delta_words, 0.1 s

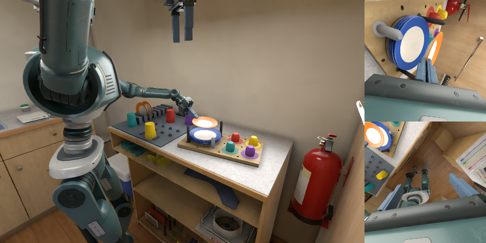R -1 -33 563, 0 100 0, 29 0 -96, 110. L 72 366 977, 58 49 -64, 32 -87 -38, 2. Base. Camera 1341, -1 37 93, 100 2 0

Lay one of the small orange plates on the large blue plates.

R right 0 L right 4 down 29 near 1 tipnear 1 ccw 1 close 2
